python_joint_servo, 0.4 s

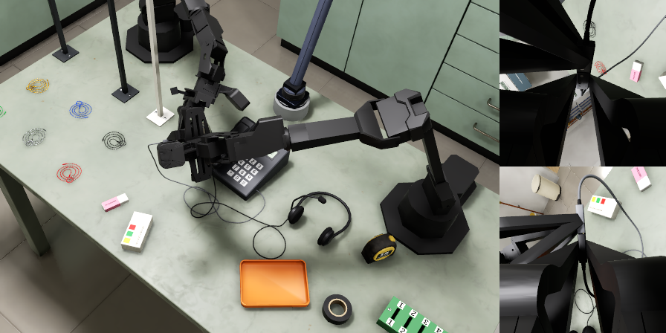R joints 65 20 82 -48 51 -50, 403 -16 203, 74 23 -63, -38 -64 -67, 6. L joints 41 27 72 52 48 -4, 435 -20 208, 6 -83 -56, 38 54 -75, 12. Camera 939 569 1125, -49 -36 -79, -65 75 6
right.servo_j([1.130, 0.343, 1.423, -0.833, 0.884, -0.881])
right.gripper.move(0.006)
left.servo_j([0.723, 0.469, 1.259, 0.903, 0.837, -0.067])
left.gripper.move(0.012)

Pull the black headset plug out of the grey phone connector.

right.servo_j([1.181, 0.343, 1.423, -0.799, 0.868, -0.878])
right.gripper.move(0.002)
left.servo_j([0.709, 0.469, 1.256, 0.901, 0.825, -0.058])
left.gripper.move(0.007)
